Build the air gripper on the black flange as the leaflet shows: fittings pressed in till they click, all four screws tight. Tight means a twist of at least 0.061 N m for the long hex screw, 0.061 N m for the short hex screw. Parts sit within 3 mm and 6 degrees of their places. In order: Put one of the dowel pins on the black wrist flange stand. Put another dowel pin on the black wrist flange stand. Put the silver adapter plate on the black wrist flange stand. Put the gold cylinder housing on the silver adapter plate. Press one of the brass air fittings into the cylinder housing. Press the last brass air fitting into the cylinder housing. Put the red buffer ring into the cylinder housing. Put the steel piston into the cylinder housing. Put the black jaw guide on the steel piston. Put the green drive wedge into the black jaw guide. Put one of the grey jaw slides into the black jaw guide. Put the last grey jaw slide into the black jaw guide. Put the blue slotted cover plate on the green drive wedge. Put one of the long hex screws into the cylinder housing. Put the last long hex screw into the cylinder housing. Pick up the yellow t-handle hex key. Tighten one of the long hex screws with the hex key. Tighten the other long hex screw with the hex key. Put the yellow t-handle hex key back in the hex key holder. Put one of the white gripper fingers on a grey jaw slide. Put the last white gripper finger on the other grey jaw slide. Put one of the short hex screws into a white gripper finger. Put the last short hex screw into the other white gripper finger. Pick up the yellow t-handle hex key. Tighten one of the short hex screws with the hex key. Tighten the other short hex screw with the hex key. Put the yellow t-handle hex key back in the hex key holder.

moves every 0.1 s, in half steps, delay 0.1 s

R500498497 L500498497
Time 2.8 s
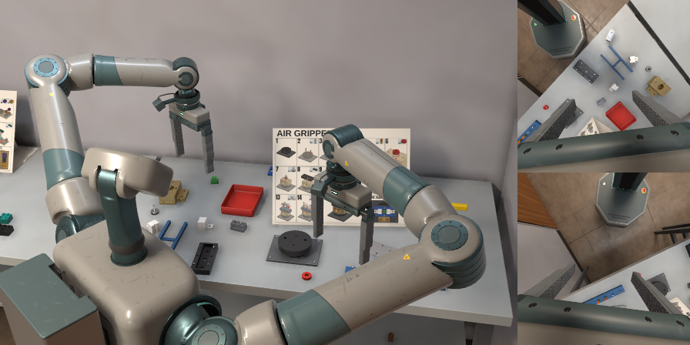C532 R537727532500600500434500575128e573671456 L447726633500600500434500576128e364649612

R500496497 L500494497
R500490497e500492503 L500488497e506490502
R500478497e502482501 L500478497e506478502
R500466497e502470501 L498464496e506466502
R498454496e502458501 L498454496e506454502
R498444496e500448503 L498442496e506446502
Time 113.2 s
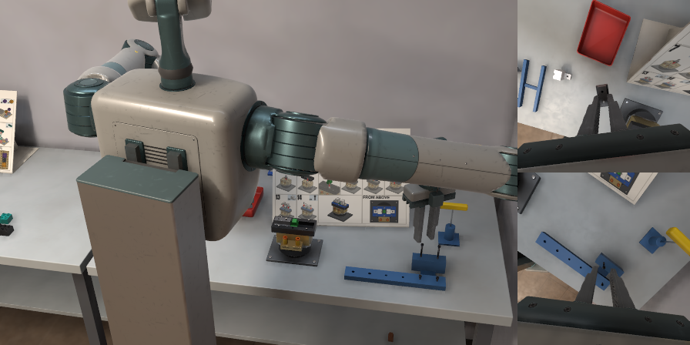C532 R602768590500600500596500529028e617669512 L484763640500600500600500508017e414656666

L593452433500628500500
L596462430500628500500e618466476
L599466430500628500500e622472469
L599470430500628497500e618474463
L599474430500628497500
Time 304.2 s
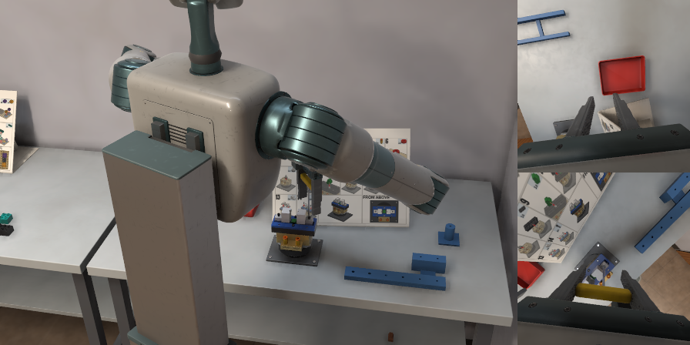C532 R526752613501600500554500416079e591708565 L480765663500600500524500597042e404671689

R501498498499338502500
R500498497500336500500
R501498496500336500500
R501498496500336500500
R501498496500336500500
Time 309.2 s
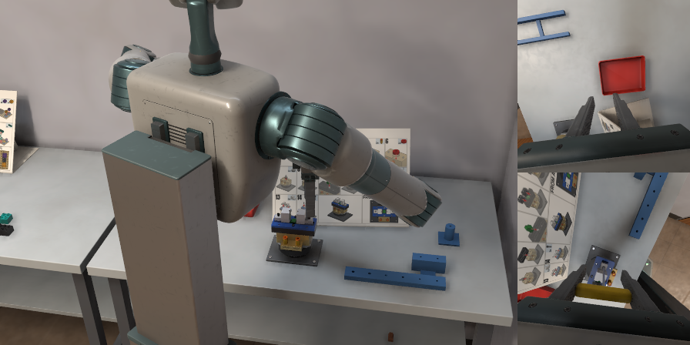C532 R526753613500600500496500400079e585717561 L480765663500600500524500597042e404671689

hold
R500496497
R500490497500494500500e509486507
R500488497500452500500e526464515
R500488497500402500500
R500492497500364500500
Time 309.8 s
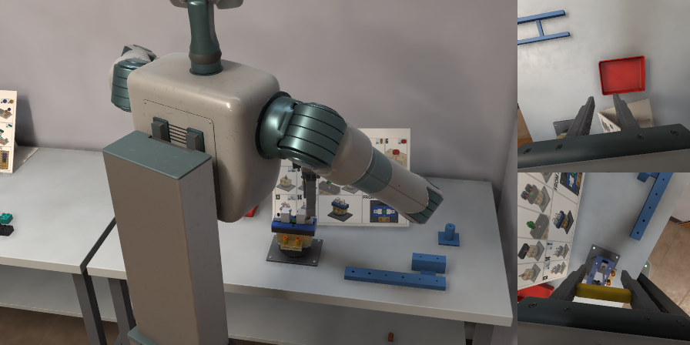C532 R526752613501600500525500403079e588713563 L480765663500600500524500597042e404671689

R498498496500346500500
R501498496499340502500
R501500496499338502500
R501498496499338502500
R500498497499336502500
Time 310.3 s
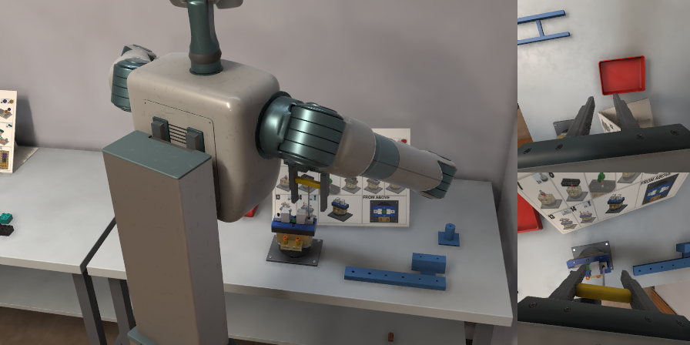C532 R525752613501600500595499467079e596700568 L480765663500600500524500597042e404671689

R500498497500336500500
R502498497500336500500
R501498496500336500500
R502498497499336502500
R501498496499336502500
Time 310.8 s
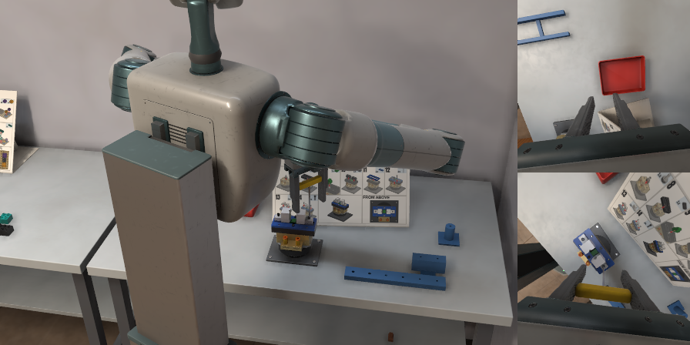C532 R525752613501600500570499571079e600687573 L480765663500600500524500597042e404671689

R501498498499336502500e511434524
R501498498500336500500
R500498497500336500500
R500500497500336500500
R500500497500336500500
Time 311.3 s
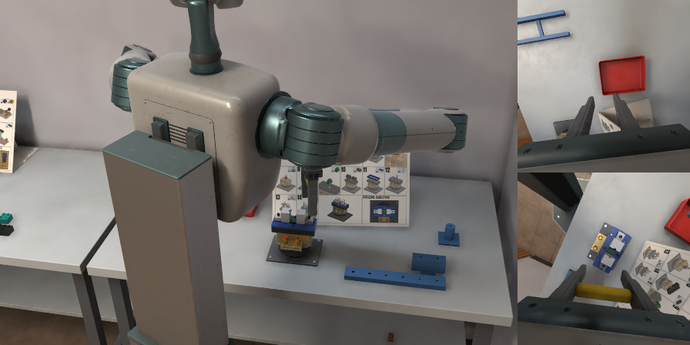C532 R526752613500600500456500590079e602675577 L480765663500600500524500597042e404671689

R501498498500336500500
R501498498500336500500e499436524
R501498496500336500500
R501498496500336500500
R500498497500336500500
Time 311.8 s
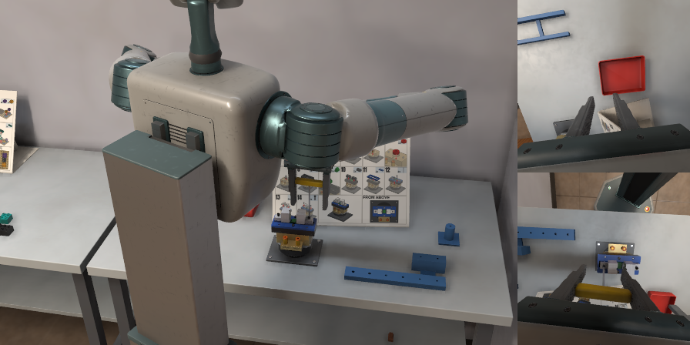C532 R526752613500600500401500511079e602664582 L480765663500600500524500597042e404671689

R500500497500344500500
R500504497501386498500
R500508497501442498500
R502508497501522498500
R502508497500590500500
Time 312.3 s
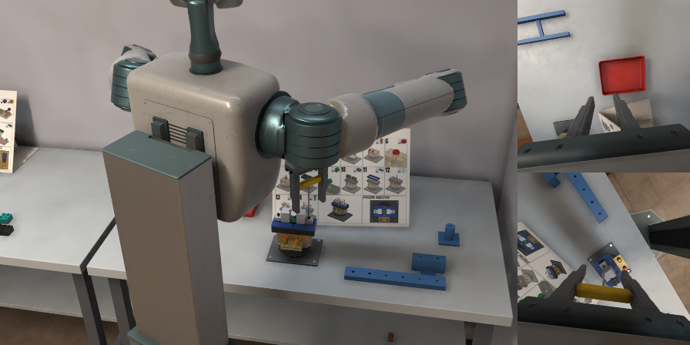C532 R525753613500600500415500447079e601658585 L480765663500600500524500597042e404671689

R502508497500636500500e509552479
R502508497499656502500e506560477
R502508497499664502500e503560477
R502508497500666500500
R501508496500668500500
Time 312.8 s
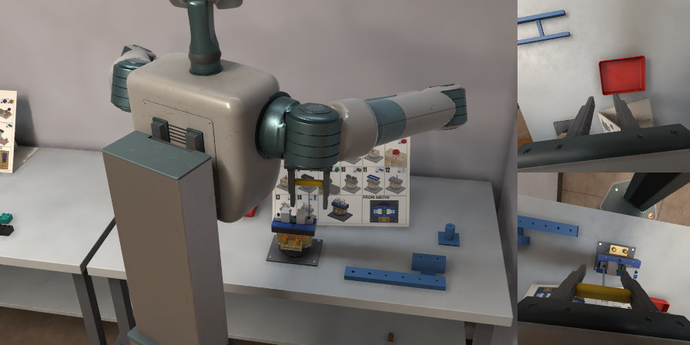C532 R526753613500600500409500542079e602667581 L480765663500600500524500597042e404671689

R501508496502668501500
R501508496502668501500
R501508496502666501500
R500508497502666501500
R500508497502666501500
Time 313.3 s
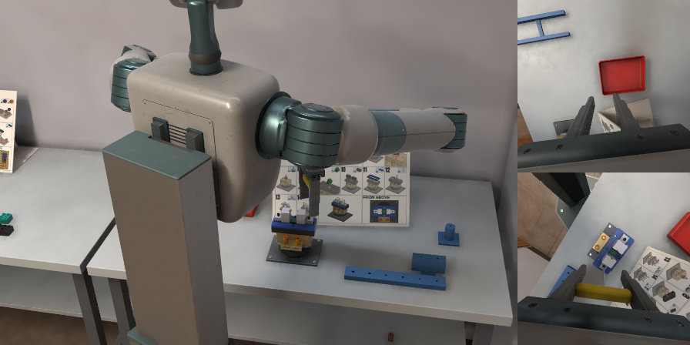C532 R525753613501600500509500600079e601680576 L480765663500600500524500597042e404671689

R500508497502668501500e491566470
R501508498502668501500
R501508498502668501500
R501508498502668501500
R501510498502668501500
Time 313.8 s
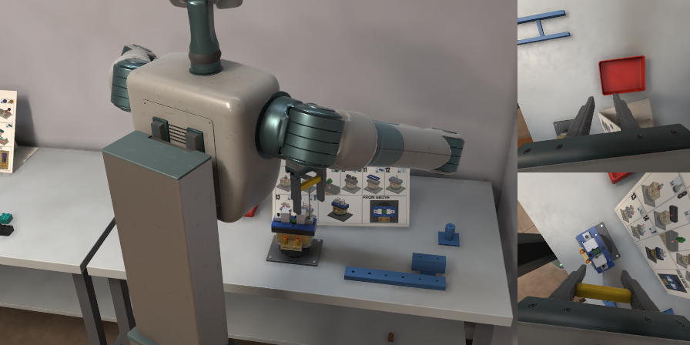C532 R525753613501600500589500545079e599692571 L480765663500600500524500597042e404671689

R501510498502668501500
R501510498502668501500
R501510498503668500500
R501510498503668500500
R500510497503668500500
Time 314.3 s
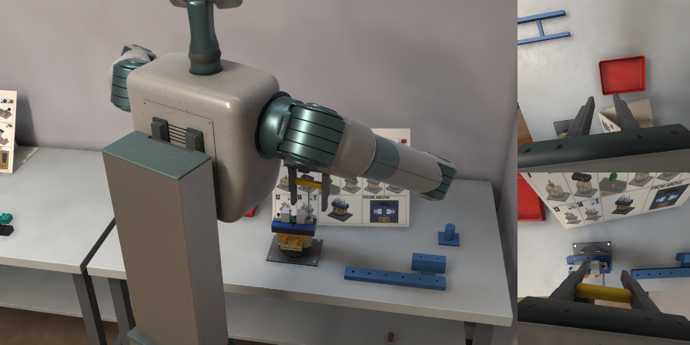C532 R525753613500600500579500439079e593706566 L480765663500600500524500597042e404671689

R501510498502668501500e455574467
R501510498502660501500e455566470
R502510497500618500500
hold
hold
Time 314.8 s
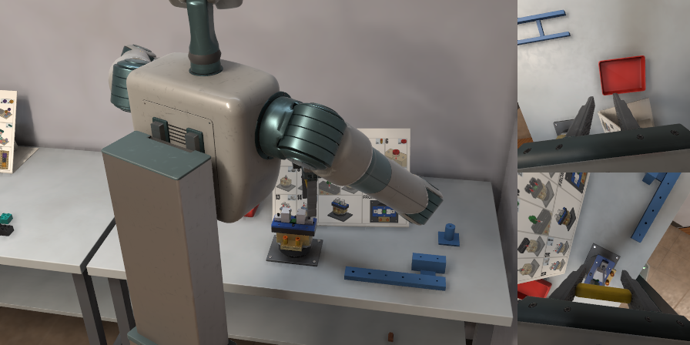C532 R526753613500600500500500400079e585717562 L480765663500600500524500597042e404671689

hold
hold
hold
R500500497e506494502
R498492499503496500500e517476511
R500488500503456500500e555422531
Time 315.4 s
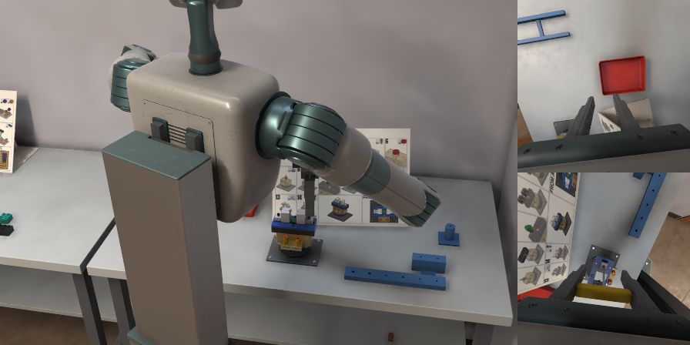C532 R525753613500600500496500400079e585716562 L480765663500600500524500597042e404671689

R501488498502412501500e582368547
R504490495499376502500e581358549
R504494495497360500500e561382538
R502496497497354500500
R500496497499350502500
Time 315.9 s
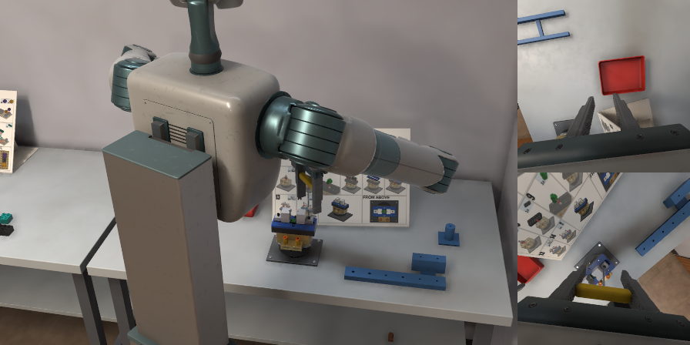C532 R526751613501600501559500419079e598695571 L480765663500600500524500597042e404671689

R500496497499350502500
R498498499500350500500
R497498498500350500500e514440524
R497498498500350500500
R498496496500352500500
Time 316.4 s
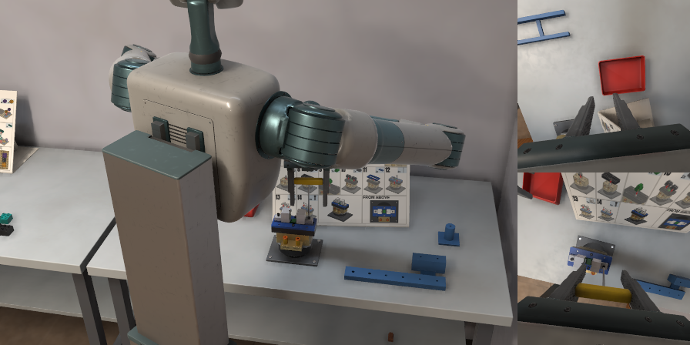C532 R525751613500600500600500508079e601683575 L480765663500600500524500597042e404671689

R498496496499356502500e507458513
R499496494499356502500
R499496494500354500500
R498498493500352500500
R499498494500350500500
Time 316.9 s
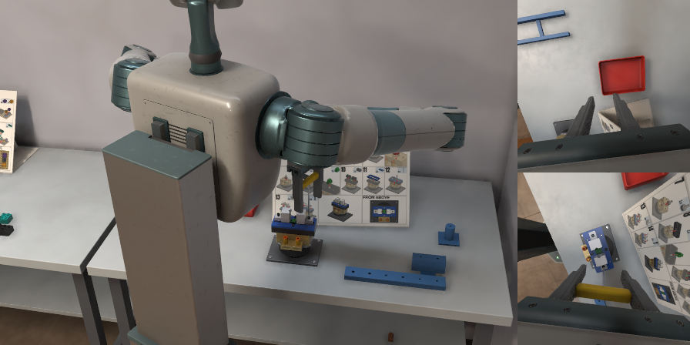C532 R525751613500600500547500588079e602674578 L480765663500600500524500597042e404671689

R499498494500350500500
R499496494500348500500
R502496494500348500500
R502496494500348500500e498442519
R502496494500350500500
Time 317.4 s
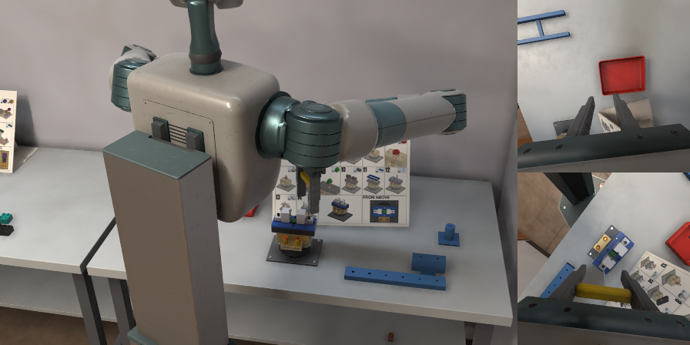C532 R525751613500600500448500586079e602665582 L480765663500600500524500597042e404671689

R502498494500350500500
R501498496500350500500
R502498497500348500500
R504496498501348498500e491446518
R504496498501352498500
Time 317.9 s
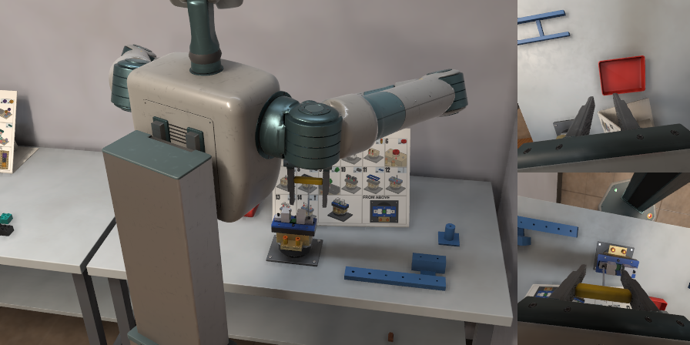C532 R525751612500600500400500500079e601654585 L480765663500600500524500597042e404671689

R502496497500386500500
R501498498500430500500
hold
R502498497
R501498496
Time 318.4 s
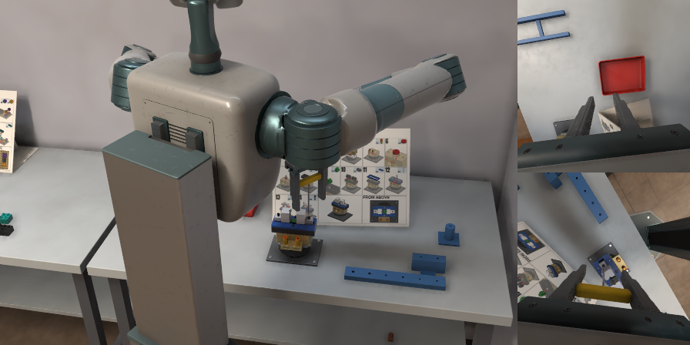C532 R525750613500600500418500443079e599649587 L480765663500600500524500597042e404671689

hold
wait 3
R502500494
hold
hold
hold
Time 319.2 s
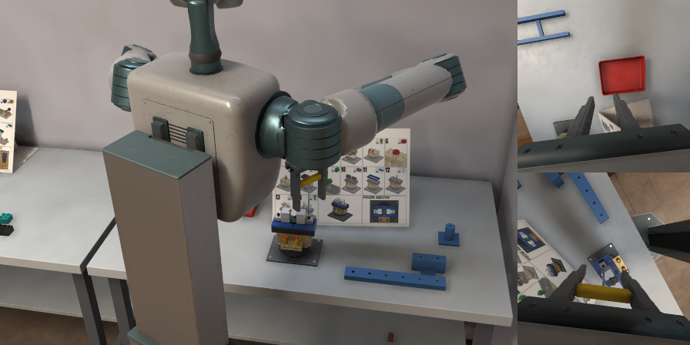C532 R526750612500600500418500442079e600649587 L480765663500600500524500597042e404671689

R500498497
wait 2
R500504497
R500512497
R500516497
R500514497500508500500
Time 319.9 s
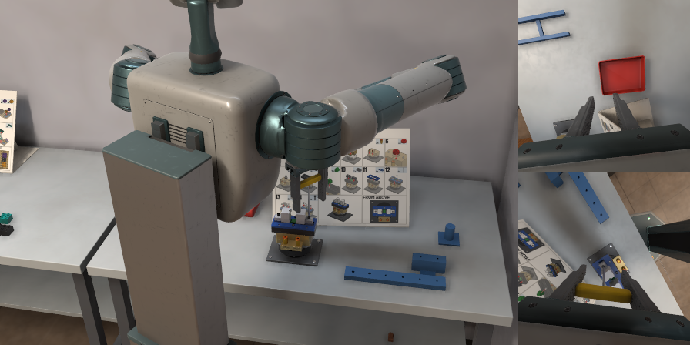C532 R526752612500600500418500442079e599651587 L480765663500600500524500597042e404671689

R500510497500548500500
R500508497500596500500
R497506498500634500500e509554482
R495504496500654500500
R497504498500660500500
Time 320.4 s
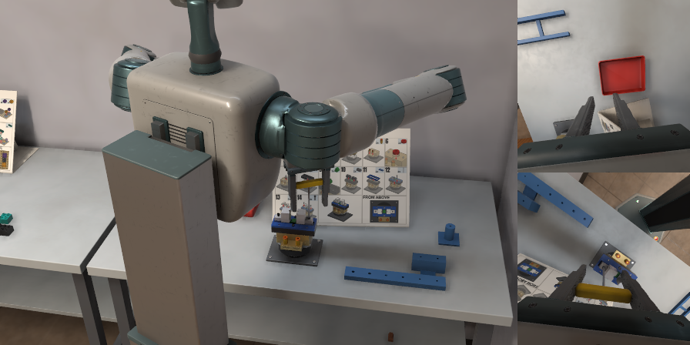C532 R525753612501600500400501499079e600658585 L480765663500600500524500597042e404671689

R497504498502662501500e509560476
R497504498500664503500
R498504499502664501500
R497500500502664501500
R497500500502662501500
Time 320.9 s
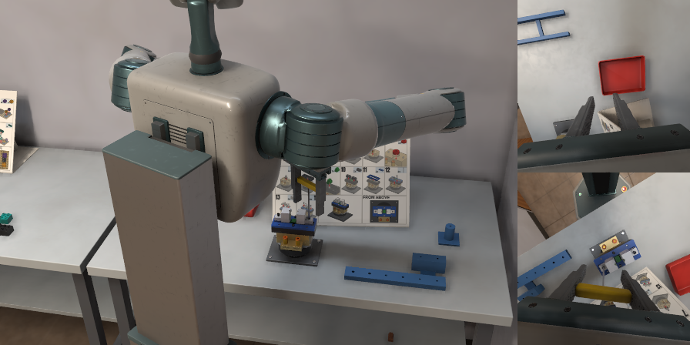C532 R525753613501600500465500594079e601670581 L480765663500600500524500597042e404671689

R499500502502662501500e501560473
R500500500502662501500
R500500500502662501500
R501500498502662501500e495558473
R501500498502662501500
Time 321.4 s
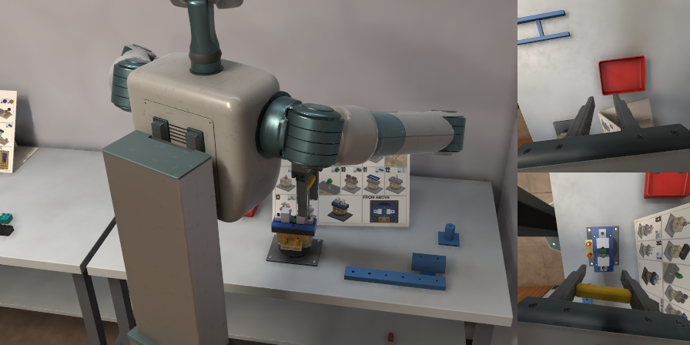C532 R525754613500600500559500580079e601682576 L480765663500600500524500597042e404671689

R501500498502662501500
R501500498502662501500
R502500497500664500500
R502500497502664501500
R502500497502662501500e481562470
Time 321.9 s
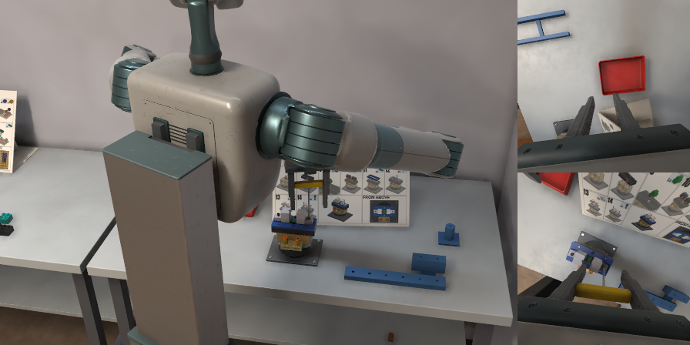C532 R525754613500600500598500482079e598694571 L480765663500600500524500597042e404671689

R502500494502662501500
R502502494500662500500
R502500494500662500500
R499500494500654500500
R499500494500614500500
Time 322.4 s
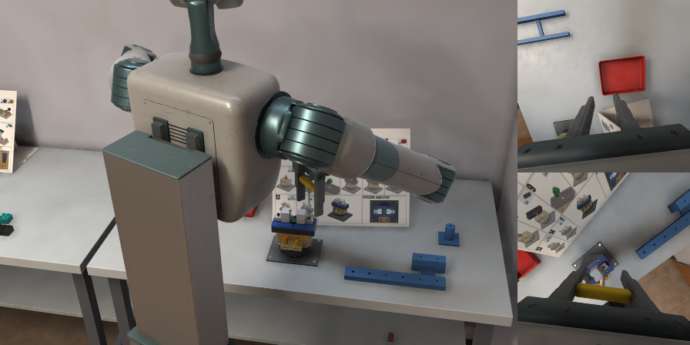C532 R526754613500600500529500404079e592707565 L480765663500600500524500597042e404671689

hold
hold
hold
hold
hold
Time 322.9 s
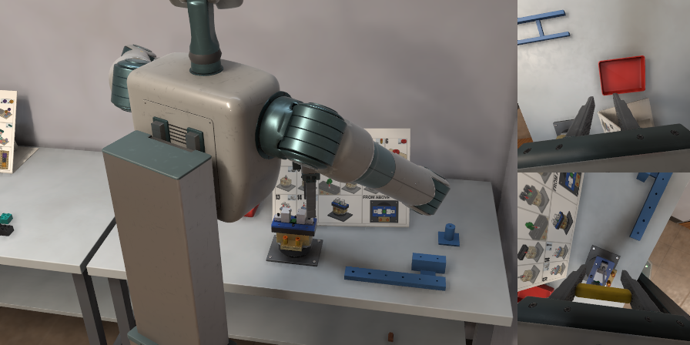C532 R526754613501600500500500400079e590711563 L480765663500600500524500597042e404671689

R500494497e512484504
R500488497500492503500e521466512
R500486497499456502500e534442522
R501488498500414500500e536434526
R500492500500378500500e535430527
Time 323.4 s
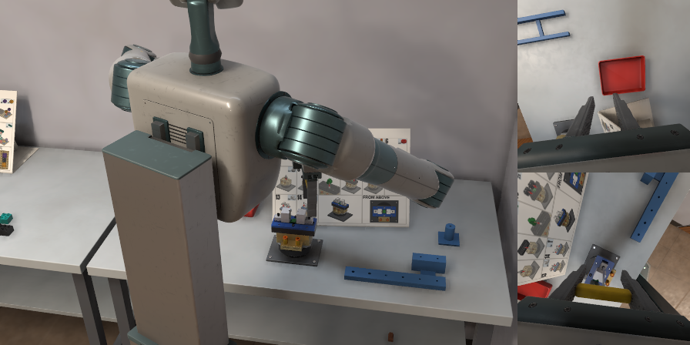C532 R526752613501600500519500402079e594704566 L480765663500600500524500597042e404671689

R500496500500356500500e531432525
R498498499499344502500
R498498499499340502500
R498498499499338502500
R497498498500336500500
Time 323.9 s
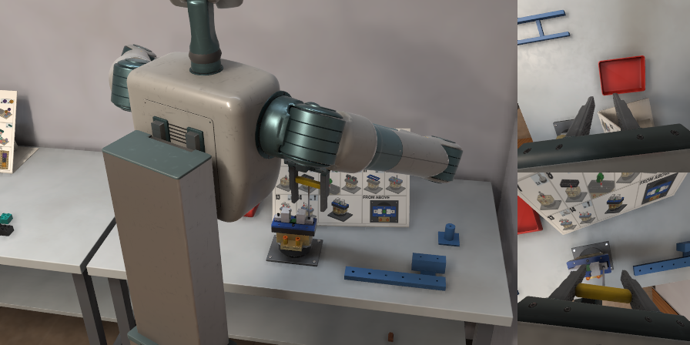C532 R526752613500600500594500466079e599692571 L480765663500600500524500597042e404671689

R497498498500336500500e517434526
R495498496500336500500
R498498496500342500500
R498498496499350502500e507460513
R499498494499354502500
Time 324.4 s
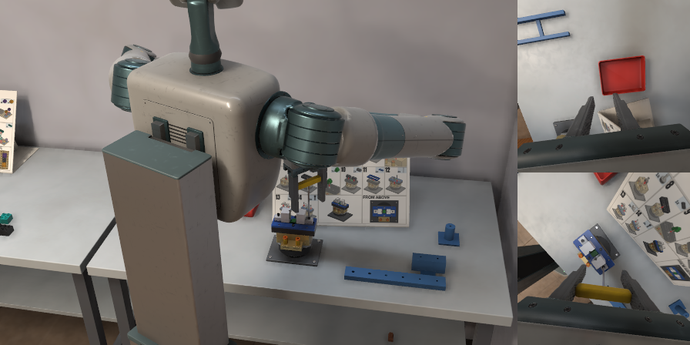C532 R525752613501600501573499568079e601680576 L480765663500600500524500597042e404671689

R499500494499350502500
R499498494500344500500
R499498494500340500500
R499498494500338500500
R501498496500336500500e500438523
